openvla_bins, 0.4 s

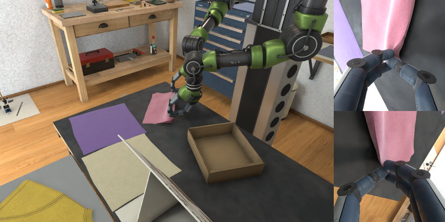R 35 -108 1150, -59 63 50, -80 -52 -30, 0, tips 0 -11 145, 12 -1 146, -12 -1 146. L 22 7 987, -59 63 50, 80 52 30, 0, tips 0 4 143, 12 -1 146, -12 -1 146. Base. Camera 617, 1 -82 -58

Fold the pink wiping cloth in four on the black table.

138 137 133 127 133 122 1 128 128 128 128 128 128 128 128 128 138 136 133 127 133 122 1 128 128 128 128 128 128 128 128 128 128 128 128
